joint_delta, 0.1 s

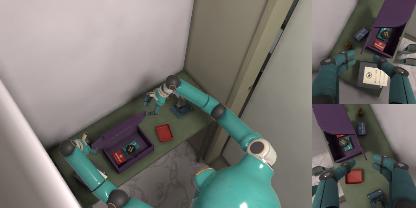R joints 69 35 -16 82 62 -98 68, 609 -136 219, 29 40 -87, 86 -51 5, 40, tips 0 -29 145, 12 28 146, -12 28 147. L joints 83 32 -7 40 59 -101 22, 666 211 218, 14 -47 -87, -98 -21 -4, 40, tips 0 29 146, 12 -27 147, -12 -27 147. Torso joints 472. Base. Camera 13 509 1660, 34 -41 -85, -73 -68 3

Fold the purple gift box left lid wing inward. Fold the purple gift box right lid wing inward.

R497486489478486520493500t500501500i500501500m500500500 L506481493468492523487501t500500500i500500500m500500500 B500500500
